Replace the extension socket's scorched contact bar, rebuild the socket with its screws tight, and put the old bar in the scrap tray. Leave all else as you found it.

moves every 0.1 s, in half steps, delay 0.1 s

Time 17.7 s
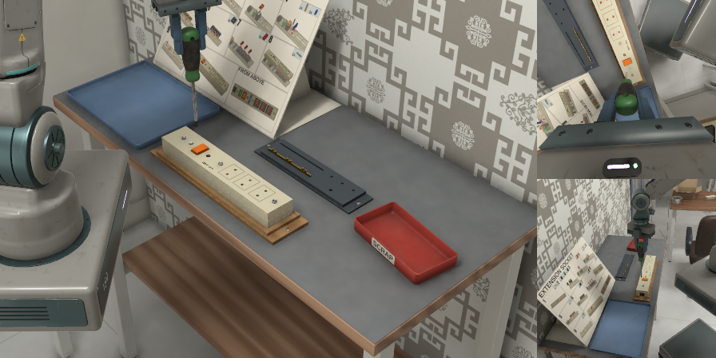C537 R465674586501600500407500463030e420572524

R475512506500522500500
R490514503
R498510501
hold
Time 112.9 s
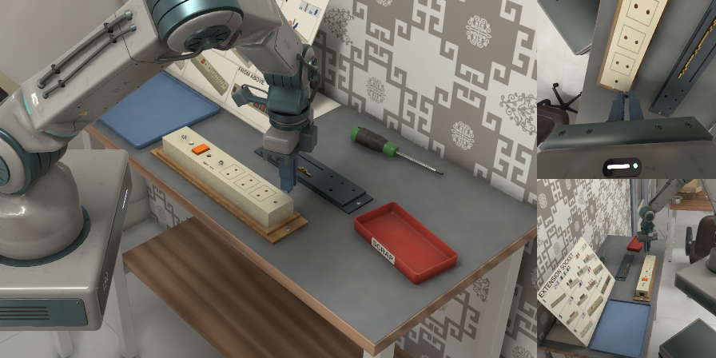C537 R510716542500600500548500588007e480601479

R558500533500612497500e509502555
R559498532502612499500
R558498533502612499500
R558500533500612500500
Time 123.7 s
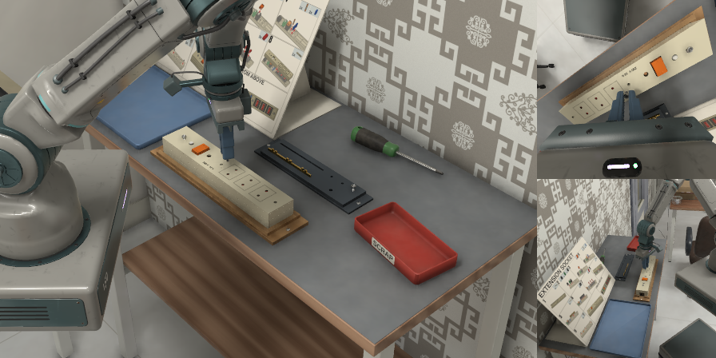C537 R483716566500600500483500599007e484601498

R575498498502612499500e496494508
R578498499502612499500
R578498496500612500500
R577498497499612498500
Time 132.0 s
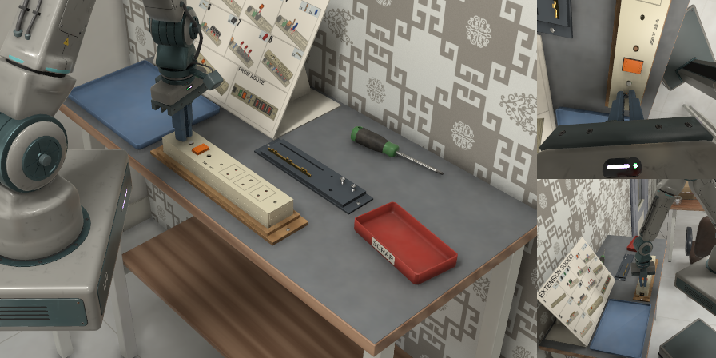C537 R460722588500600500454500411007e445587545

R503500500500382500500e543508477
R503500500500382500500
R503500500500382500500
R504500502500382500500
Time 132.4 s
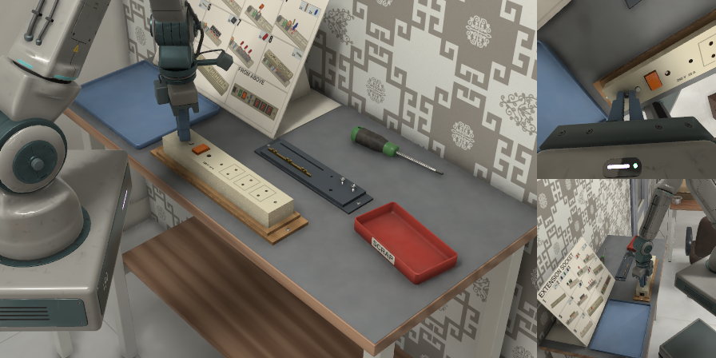C537 R460722588500600500547500412007e455589540

R503500500500382500500
R501500502500382500500
R501500502499382498500e544518479
R501500502499380498500
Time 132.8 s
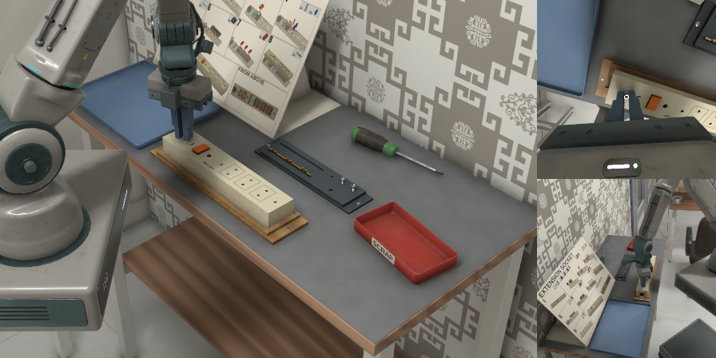C537 R460722588500600500597500478007e464592535

R503500500500380500500
R501500502500382500500
R500500500500382500500
R500500500500382500500
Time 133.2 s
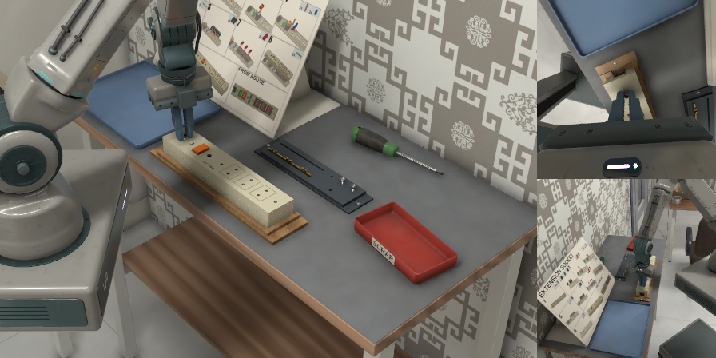C537 R460722588500600500581500559007e472597531

R502500499498382501500e545532478
R502500499498382501500
R502502499500382500500
R502502499500382500500
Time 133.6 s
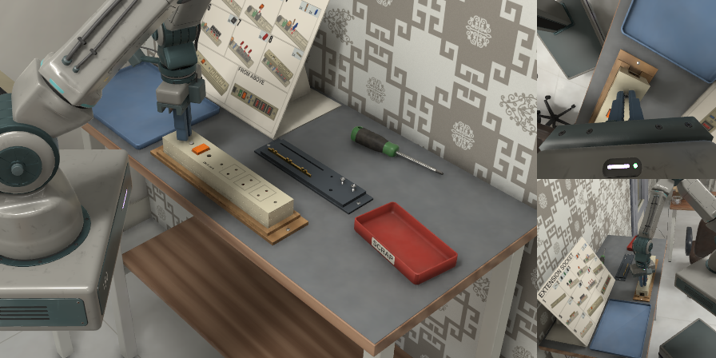C537 R460722588500600500508500600007e481603526

R502500499500382500500e534538483
R502500499498390501500
R503498498500428500500
R502494499
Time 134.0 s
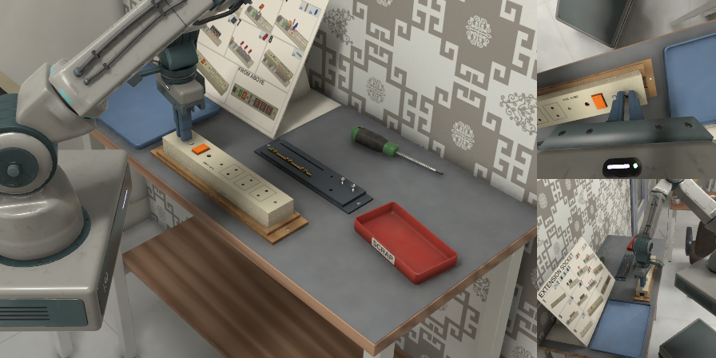C537 R460722588499600500442500582007e486609523

R502496499499496498500
hold
hold
R502488499
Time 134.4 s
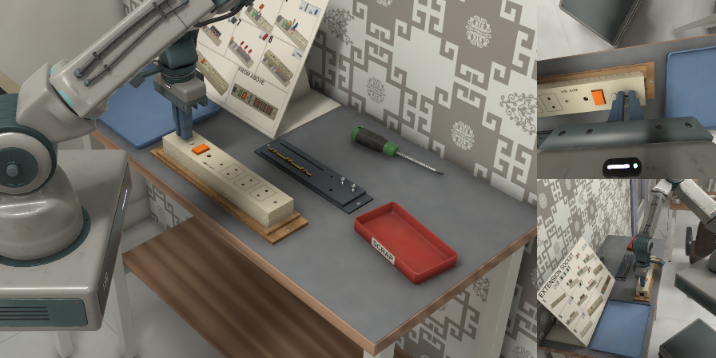C537 R460721588500600500438500578007e487609523

R505478497500506500500
R524474493502530499500
R545478488500560500500
R568486481500586500500e491478467
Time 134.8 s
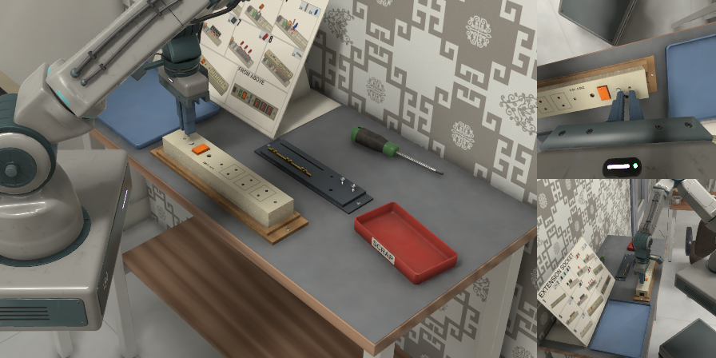C537 R463717587500600500450500586007e485606520

R578494479500600500500e492482469
R584498477500608500500e490482475
R585498479502608499500e489482481
R585498479500608497500e491486487
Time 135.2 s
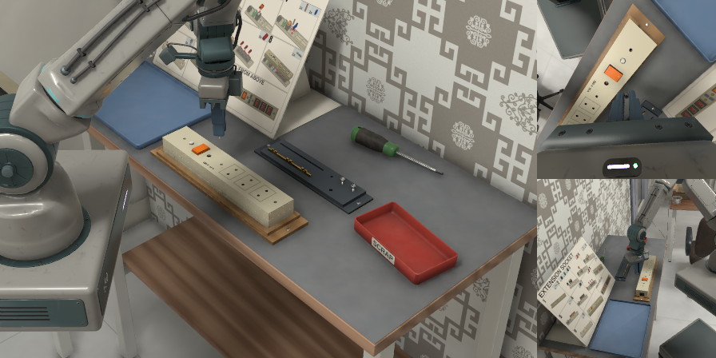C537 R479716582500600500520500598007e483602514

R586500476499608498500
R585500479500608500500
R584498480502608499500
R583498478502610499500
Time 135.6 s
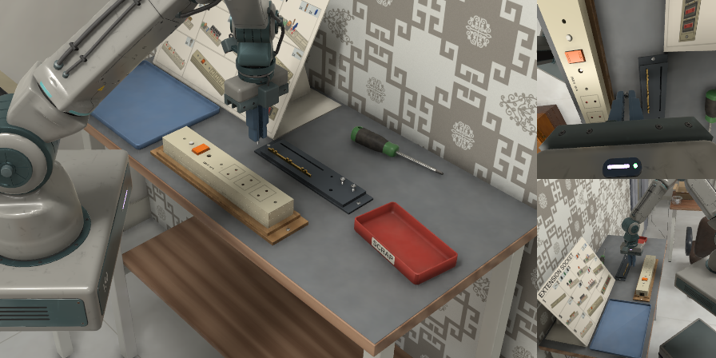C537 R500716577500600500588500547007e481600512

R584500477500610500500
R585500479500608500500
R585502479500608500500e510512507
R584514480499606498500e516522513
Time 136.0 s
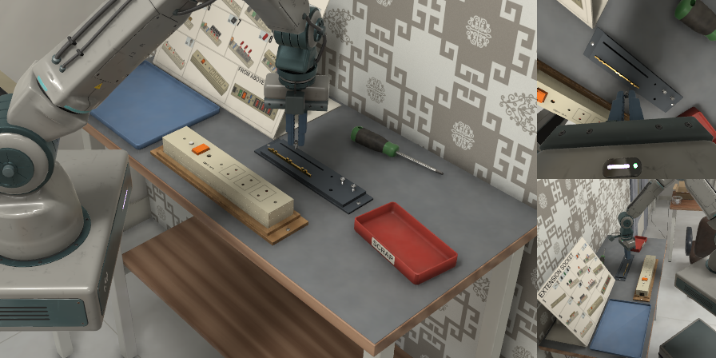C537 R517716572500600500595500470007e482601513

R578530482499598498500
R555544488502570499500
R527548493502538499500
R509536496500514500500
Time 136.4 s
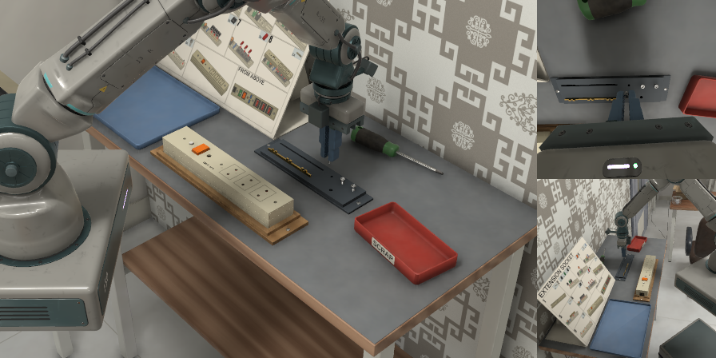C537 R529723569500600500569500427007e486606516

R503520500
hold
R499502498
hold
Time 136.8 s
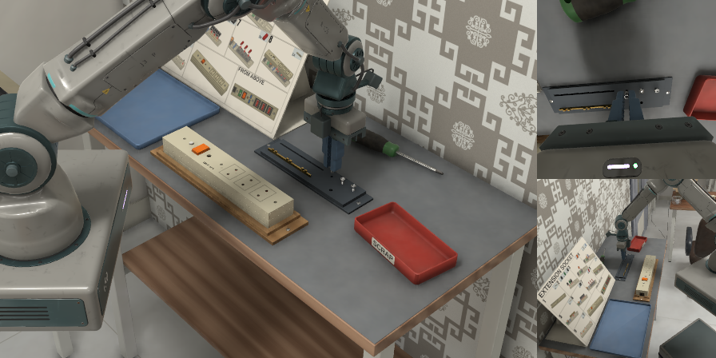C537 R530727568500600500566500425007e488609518

hold
R498506501485500486500
R498512501474500474500
R495510506479500478500
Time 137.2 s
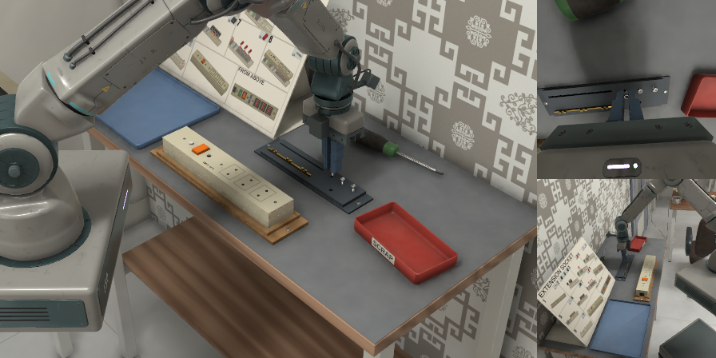C537 R529728568505600494566492425007e487608520

R498506501
hold
R500502500502500503500
R498502501510500510500
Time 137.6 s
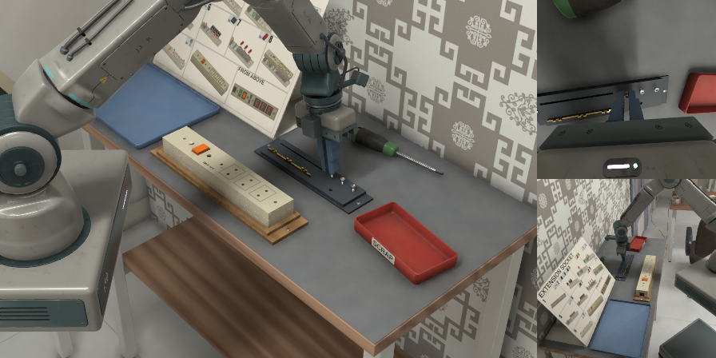C537 R529729568512599487565483426007e483607529

R502504499516500516500
R502502496514500512500
R502500499506500505500
hold
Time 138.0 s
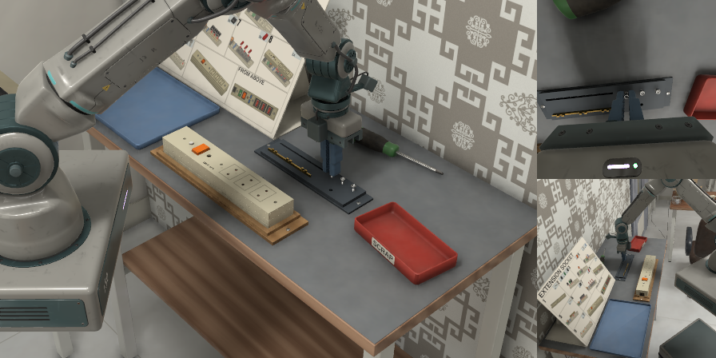C537 R529729568503600496566495425007e487609521

R500500500
hold
R500504500505500504500
R500506500507500507500
R502506499506500505500
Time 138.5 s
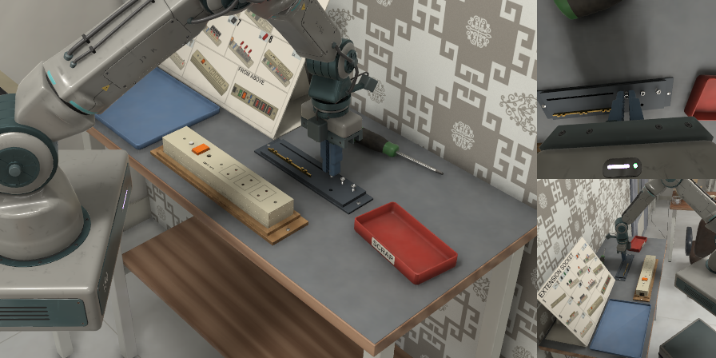C537 R529729568503600497566496425007e487609521

hold
hold
hold
R499500498500500500510
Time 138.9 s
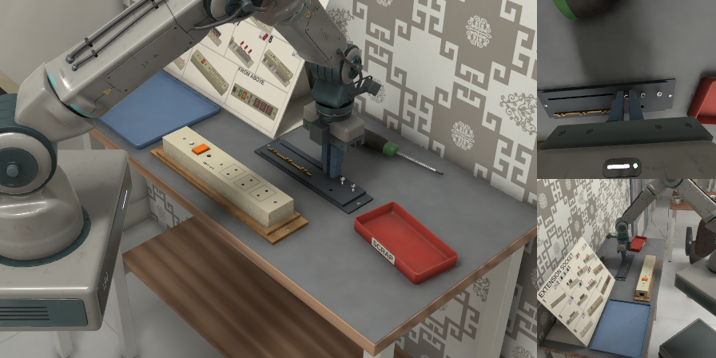C537 R529730568500600500566500425007e489610519

R499500498500500500508
R500498500
R500488500
R500478500
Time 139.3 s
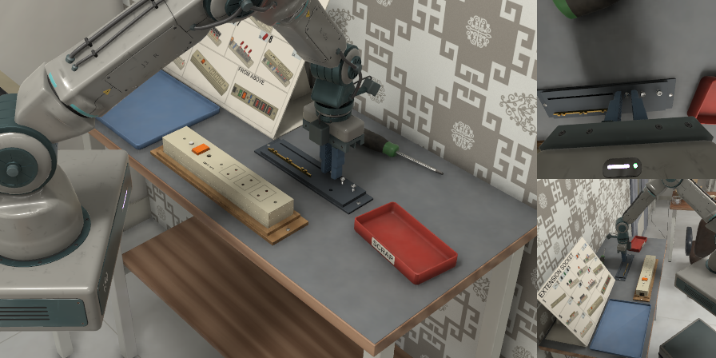C537 R529730568500600500566500425015e488610519

R499482498
hold
hold
hold
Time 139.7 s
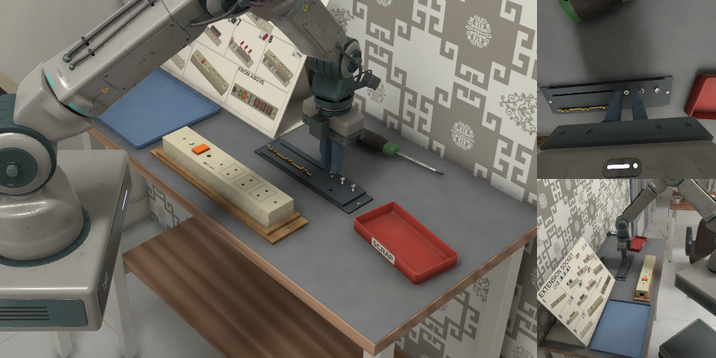C537 R529727568501600500566500425015e487608518

R500492500500500500540
R498482501500502500540
R487466499500512500540
R470454496500526500520
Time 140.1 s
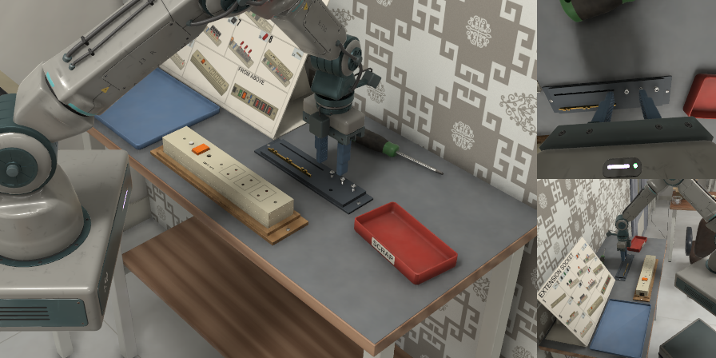C537 R529726568500600500566500425056e487607518

R442460494500552500500
R418476492500574500500
R405490491501586502500
R403496491501590502500
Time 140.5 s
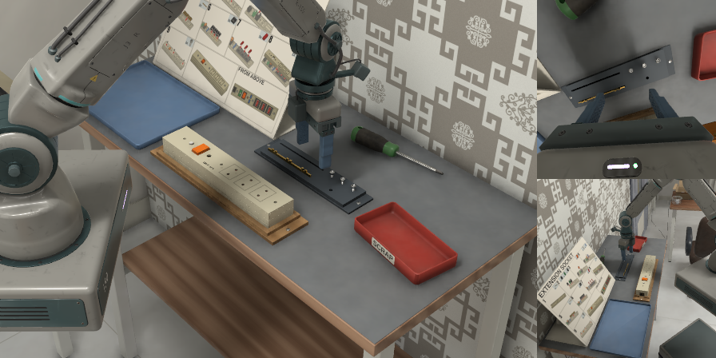C537 R518718567501600500536500407076e477597520

R401500489500592500500
R400500490500590500500
R403500491500590500500
R408500491500586500500
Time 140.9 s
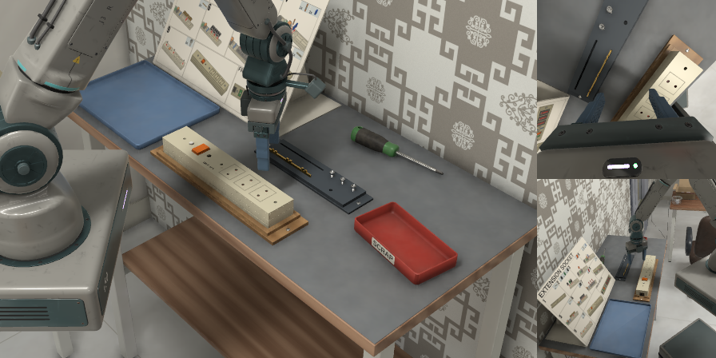C537 R498718566501600500472500404076e463588526

R424502493501572502500
R442502494501554502500
R470506496498530501500
R490510500
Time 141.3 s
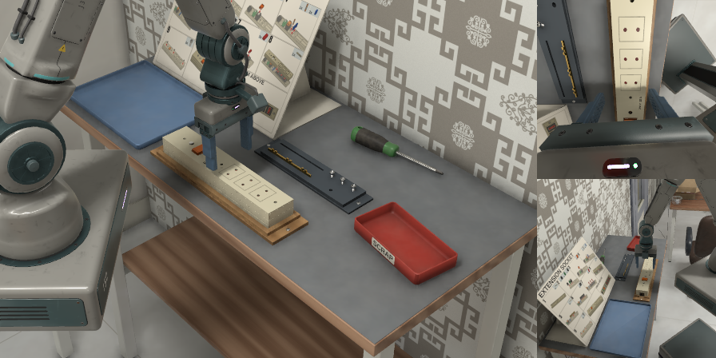C537 R481718565501600501426501433076e451583531

R500508500
hold
hold
hold
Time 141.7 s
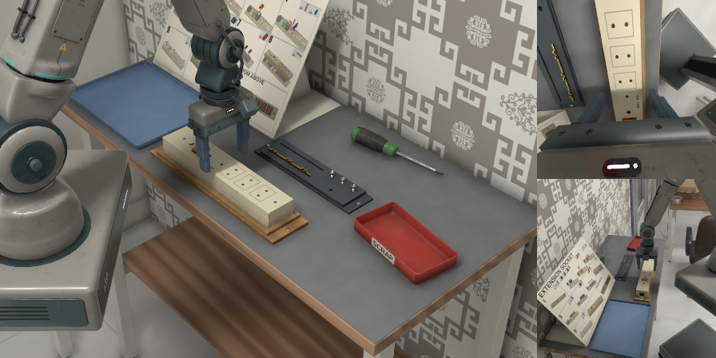C537 R480719565500600500425500434076e451583532

R500512500
R500524500
R500532500
R500534500
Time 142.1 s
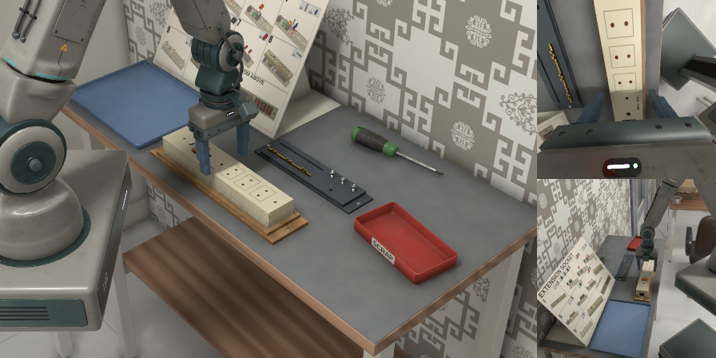C537 R480722565500600500425500434076e454585535

R499528498503500500500
R500518500
R500508500500500500500
R500502500
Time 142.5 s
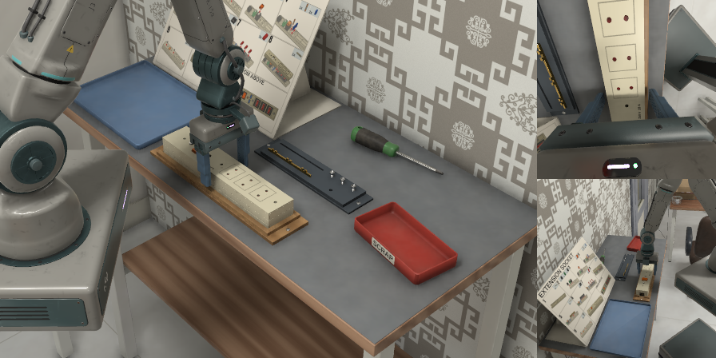C537 R480727564500600501425500434076e456588536

hold
hold
R500500500500500500476
R500500500
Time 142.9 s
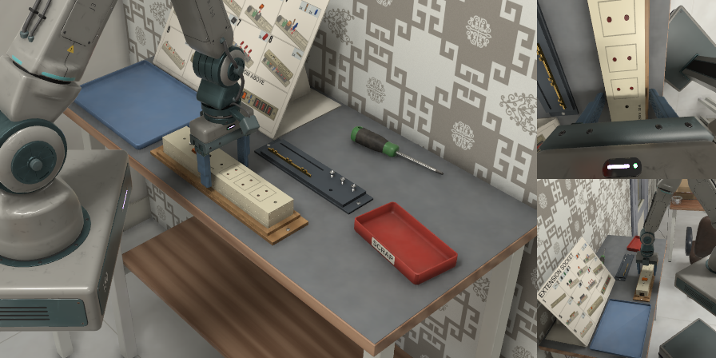C537 R480727564500600500425500434076e456588537

hold
hold
R500498500
R500494500e502496489
R500486500e500492486
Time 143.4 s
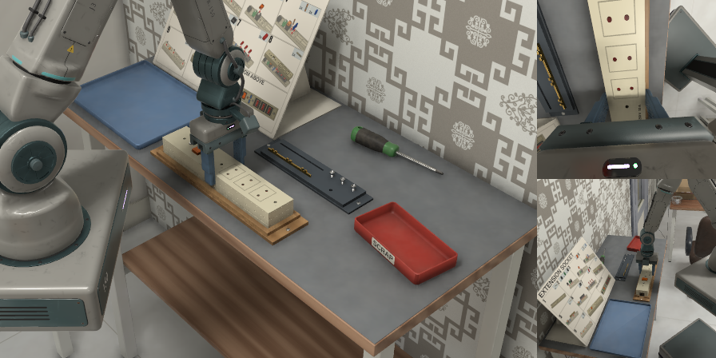C537 R480727565500600500425500434057e456588536

R500482500
R498480501
R496468508
R489456520
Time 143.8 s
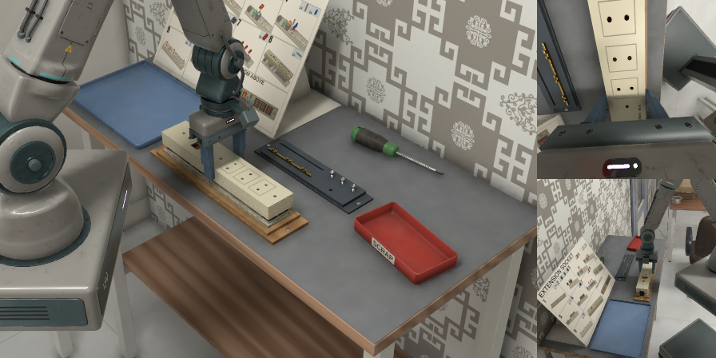C537 R480724565500600500425500434057e455586534

R475458547
R461470577
R454484594
R452494595
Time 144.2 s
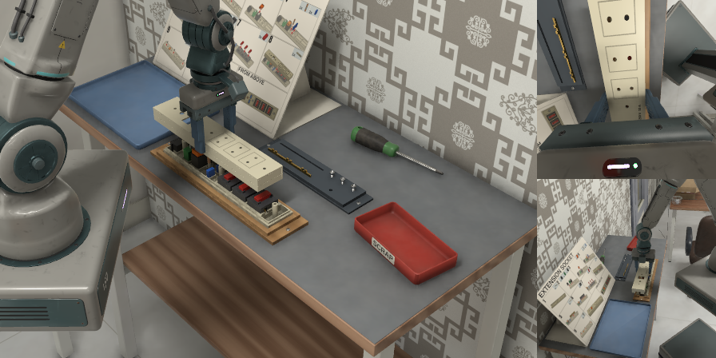C537 R475716577500600500425500434057e449583535

R452500595
R451500596
R452500598
R452498598
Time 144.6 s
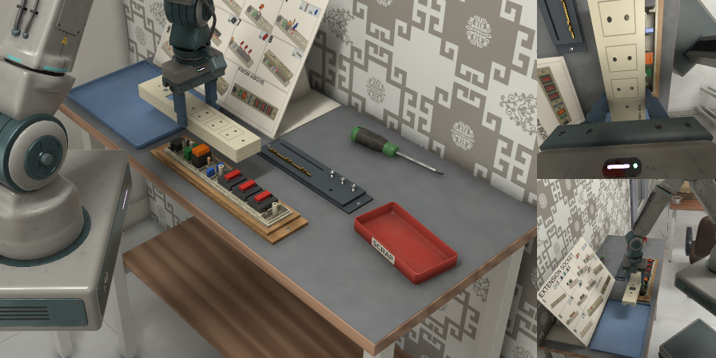C537 R464716600500600500425500434057e443588549

R451498596
R451498596
R452500595
R452500595e484538550
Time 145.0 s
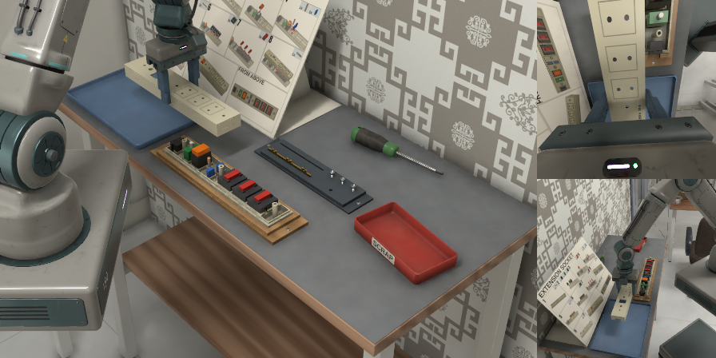C537 R454716620500600500425500434057e438594560

R451500596
R452504595
R458524586
R466546570
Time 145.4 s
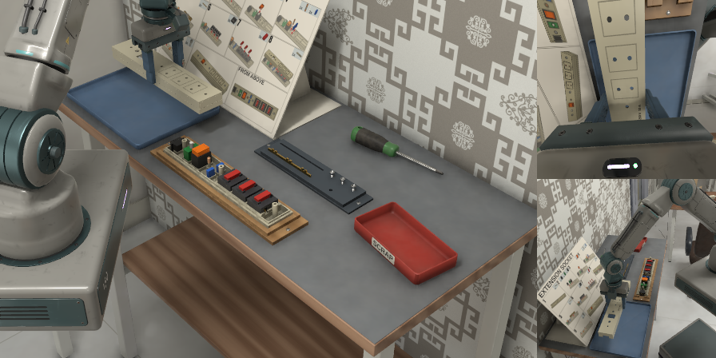C537 R445718640500600500425500434057e434604571

R480554544
R491550519
R498534504
R500522500
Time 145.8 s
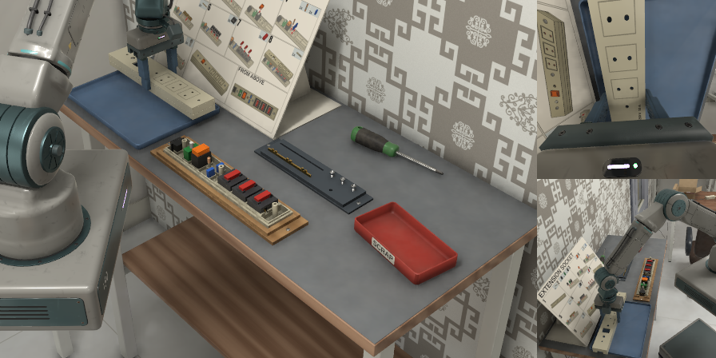C537 R442728646500600500425500434057e433612578

R500508500
hold
R500500497
hold
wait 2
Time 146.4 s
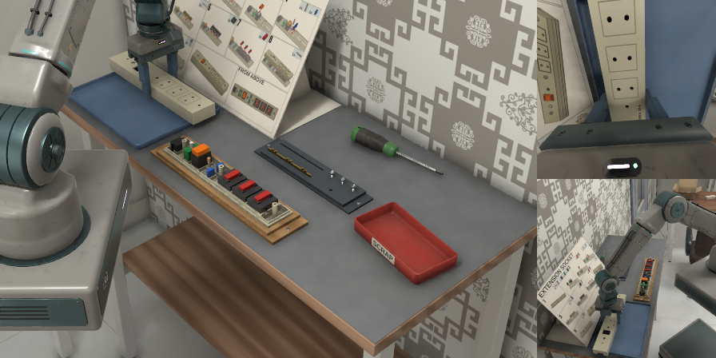C537 R442729646500600500425500434057e433614579

R500500500500500500518
hold
hold
hold
R499492498
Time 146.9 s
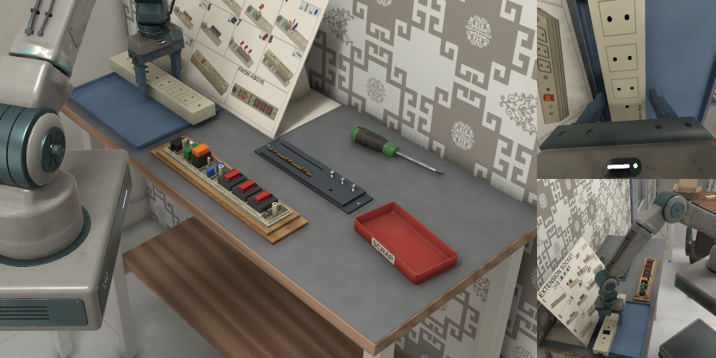C537 R442730646500600500425500434075e433614579

R499478498
R500470500
R500468500
R502478499
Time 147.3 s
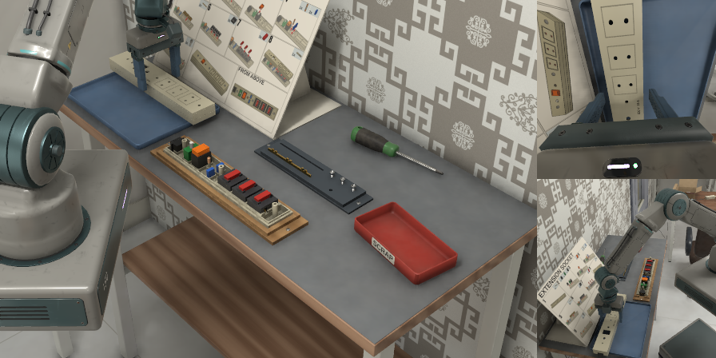C537 R442724646500600500425500434075e433611577

R500488497
hold
hold
hold
R500492500500500500478
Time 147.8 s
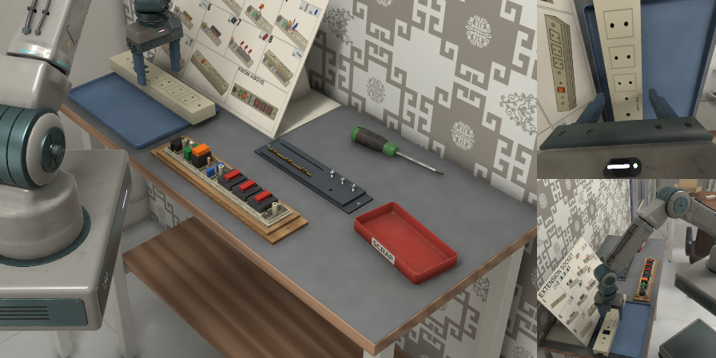C537 R442723646500600500425500434075e433610576

R502484496
R513476476
R527476449
R541484422
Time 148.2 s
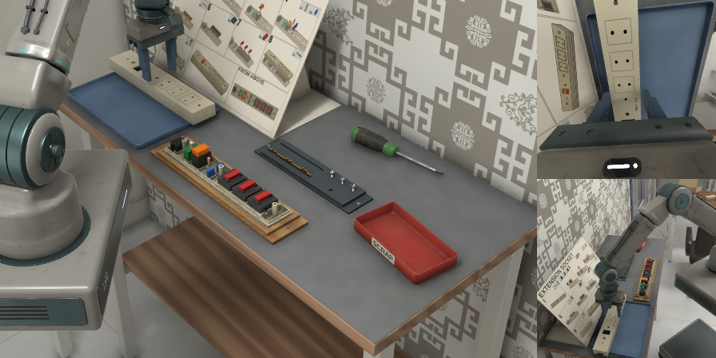C537 R445719641500600500425500434053e434605572

R549494406
R552498400e534456444
R552498400
R552500400
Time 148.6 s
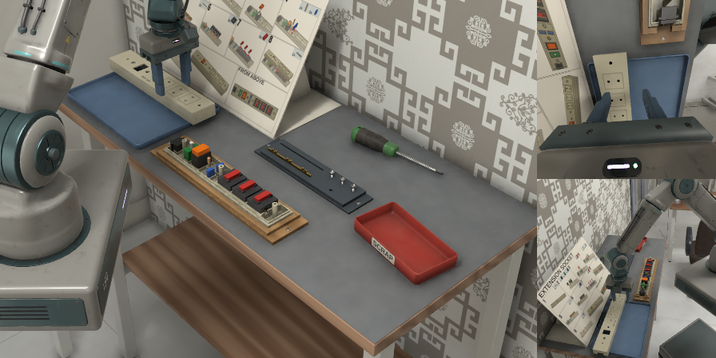C537 R453718624500600500425500434053e438597564

R552500400
R552500400
R552500400
R552500400
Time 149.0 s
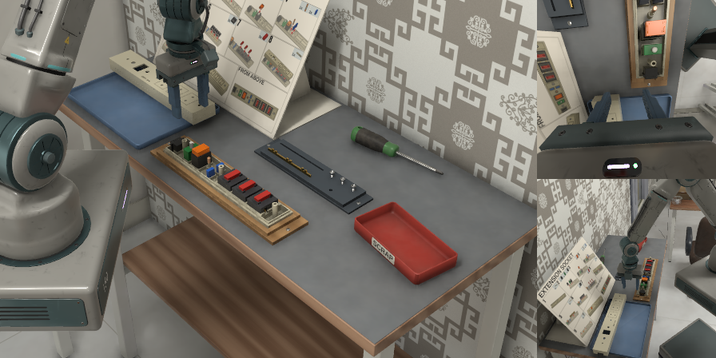C537 R465718600500600501425500434053e444589549

R552500400
R553500401
R553500401
R552502400
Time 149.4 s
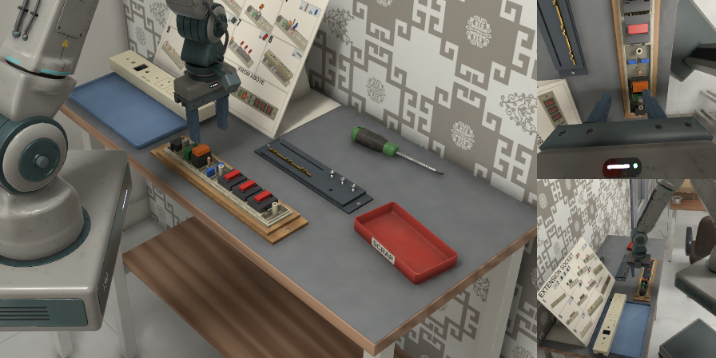C537 R474718581500600500425500434053e448585541

R549504404
R541510422
R528516443
R515516470
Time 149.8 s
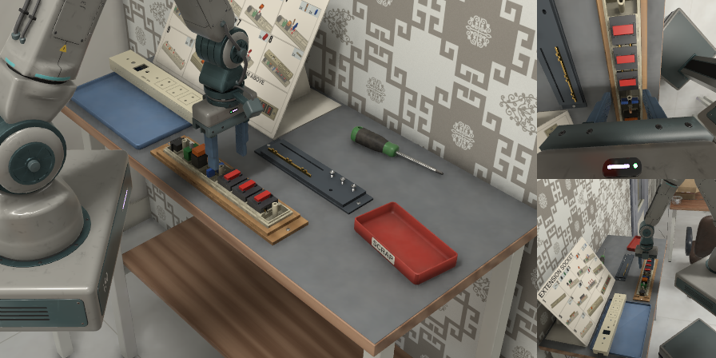C537 R483720562500600500425500434053e454584530

R506512488
R502508499
hold
hold
